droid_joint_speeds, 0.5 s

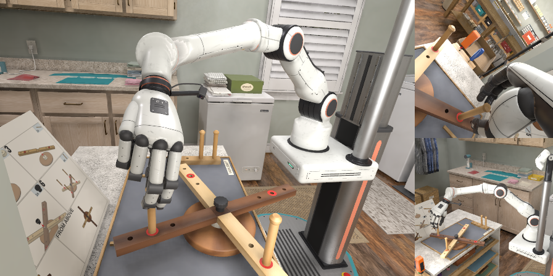R joints -26 45 56 25 70 -112, 694 467 160, 21 14 -97, -15 98 11, 37, tips 22 37 176, 34 96 178, 9 96 178, -14 57 90, -30 56 81. Torso joints 483. Camera 672 878 448, -17 -91 -39, -98 16 6

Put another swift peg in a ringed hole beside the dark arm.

[0.00, -0.01, -0.03, -0.02, 0.03, 0.02, 0.73, 0.000, 0.000, 0.000, 0.000, 0.000, 0.000, 0.000, 0.000, 0.000, 0.000, 0.000, 0.003, 0.000, -0.002, 0.005, 0.000]
